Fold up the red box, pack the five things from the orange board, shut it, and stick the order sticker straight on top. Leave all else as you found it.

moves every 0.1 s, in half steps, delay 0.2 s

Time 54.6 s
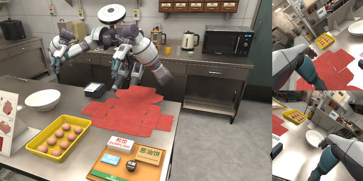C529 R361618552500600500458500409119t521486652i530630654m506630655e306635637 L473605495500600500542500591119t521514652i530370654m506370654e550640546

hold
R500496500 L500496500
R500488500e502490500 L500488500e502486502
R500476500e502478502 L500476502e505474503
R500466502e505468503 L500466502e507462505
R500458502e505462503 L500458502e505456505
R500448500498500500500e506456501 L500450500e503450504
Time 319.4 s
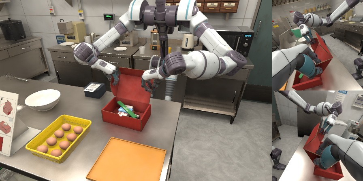C529 R464619490520594527588495452000t523546653i530564655m506563652e407602589 L518619466506594533594505467000t526454654i537436655m506438654e636592486

R514498483514464513500e518454420 L478500501502538480500e412472468
R514500483516464513500e515444424 L478500501502538480500
R513502486514466512500t501527489m500498499e515444433 L479500502501536482500t495469487i491521490e420468476
R508502492509478507500e510464457 L488500503501524487500e449472483
L496498502
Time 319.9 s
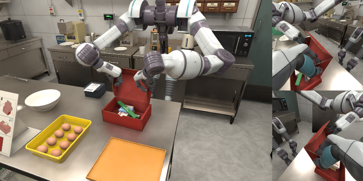C529 R466618486499591542598510481000t523545653i530564655m506562652e413592568 L513618465533590527579489439000t526454654i537436655m506438653e614586478

hold
L501500502500502500500
hold
Rt500519493i499484493m500499499 Lt499478492i498516494m500504499
Rt500506498i499495498m500499500 Lt499494498i499505498m500501499
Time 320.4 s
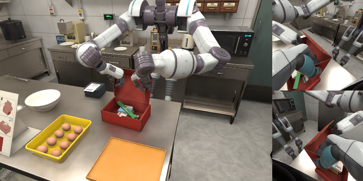C529 R467619485492588546599514491000t523546653i530564655m506562652e414588563 L512618466541588524572485432000t523454654i531435655m506438654e608582475

Rt500499500i499500500m500501500 Lt500501500i500499500m500499500
Ri499501500
Ri500501500m500502500 Li500499500m500498500
Rt500501499i500501500m500502500 Lt499499499i500499500
Rt500499499i500504499m500504500 Lt499502499i500496500m500496500
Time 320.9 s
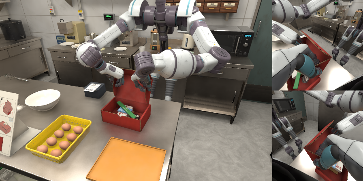C529 R467618485492589546599514491001t523542653i530565655m506563652e414588563 L512618465541588523571485431001t524457654i531434655m506437654e607582475

Rt499495499i500511500m500510501 Lt499505499i500489500m500491501
Rt499493500i500511500m500511502 Lt498508499i499486500m500488501
Rt499494500m500509502 Lt498507499i499492499m500490501
Rm500505501 Lt498505499
Rt499499500 Lt498502499
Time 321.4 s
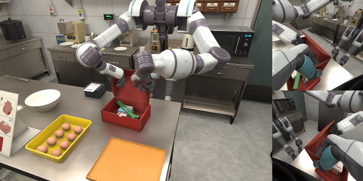C529 R467619485492589546599514491012t522538653i530572654m506570653e414588563 L512618465541588523571485431012t523461654i531427655m506431654e607582475

R500490496t499497500i500503500m500504500 L497492497t498503499i499498500m500496500e498488494
R499460478t499494500i500507500m500507500e499464477 L483460486t498506500i499494501m500493500e488454481
R498430464t500490499i500510500m500510500 L474430474501498502500t499510500i500491500m500490500e477438477
R490420463497508497500t500487499i500511500m500511500 L478418468501490506500t500512500i500489500m500489500
R484440479496518491500t500487499i500511500m500511500 L495440474505482511500t501512500i500489500m500489500
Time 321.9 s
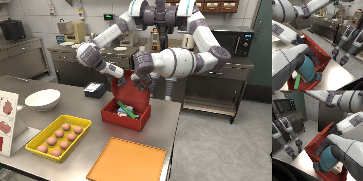C529 R467616484492588546599514491029t521530653i530580655m506580654e414586561 L511616465541588523571485431031t520471652i530420655m506420655e606579474

R476466500494528485500t500491500i500511500m500511500 L518466481506474515500i500489500m500489500
R474488516490532482500t500493501i500511500m500511500 L530488489508470518500t501507501i500489500m500489500
R472502525489532481500t501497501 L536502493509468520500t501503501
R472502525489532481500t501500501 L536502493509466520500t501500501
R471504523491534480500 L537502495509466520500t500498500
